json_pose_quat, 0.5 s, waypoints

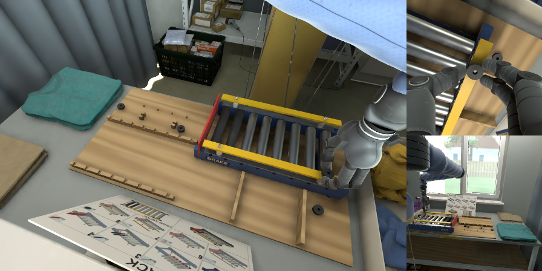R 774 51 137, 2 1 -100, 97 24 2, 24, tips 0 -25 177, 15 23 178, -15 21 178. Base. Camera 1105 -225 653, -57 -14 -81, -25 97 0
{"arm": {"position": [0.774, 0.051, 0.137], "rotation": [0.003, 0.615, 0.789, 0.011], "gripper": 0.024, "thumb": [0.000, -0.025, 0.177], "index": [0.015, 0.023, 0.178], "middle": [-0.015, 0.021, 0.178]}, "base": [0.000, 0.000, 0.000]}

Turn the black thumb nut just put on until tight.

{"arm": {"position": [0.775, 0.051, 0.138], "rotation": [0.003, 0.500, 0.866, 0.006], "gripper": 0.030, "thumb": [0.000, -0.027, 0.177], "index": [0.015, 0.026, 0.178], "middle": [-0.015, 0.025, 0.178]}}
